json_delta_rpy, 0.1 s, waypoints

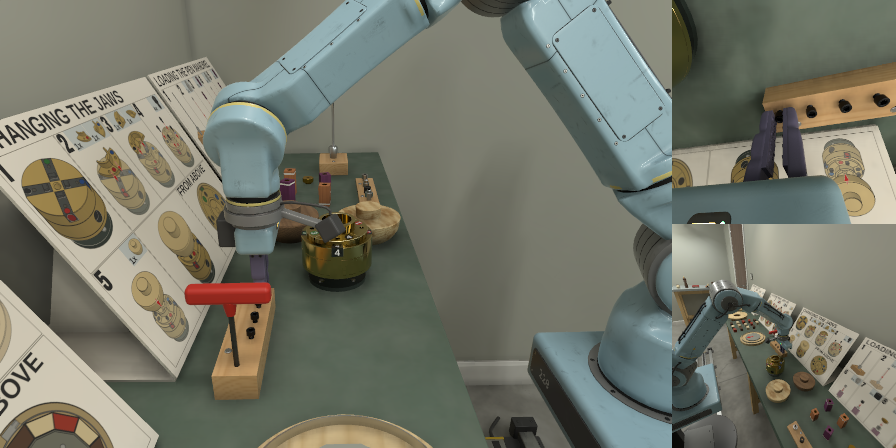R 576 -37 47, 0 0 -100, 1 100 0, 8. Camera 493 474 350, -2 -92 -40, -100 3 -1

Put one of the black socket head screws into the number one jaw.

{"arm": {"position": {"x": -21.6, "y": -13.8, "z": 45.9}, "rotation": {"roll": -0.1, "pitch": 0.0, "yaw": 0.9}, "grip": 0.00}}
